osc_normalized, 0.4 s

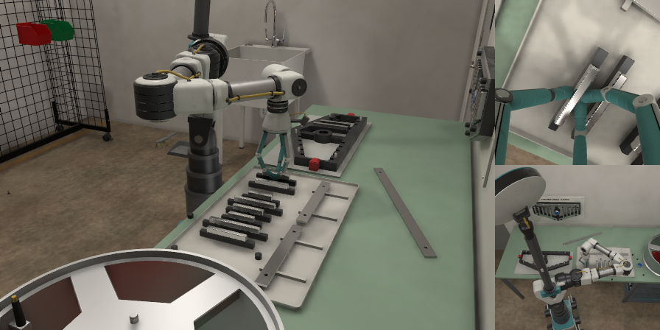R 300 -361 39, 0 0 -100, -31 -95 0, 5, tips 0 -11 197, 3 7 196, -4 7 196. Base. Camera 349 -1563 611, -10 91 -41, 99 11 0

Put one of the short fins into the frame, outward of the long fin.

[0.183, 0.378, 0.320, 0.000, 0.000, 0.000, 0.34, 0.000, -0.009, 0.009, 0.012, 0.004, 0.013, -0.008, 0.012, 0.012, 0.000, 0.000, 0.000]
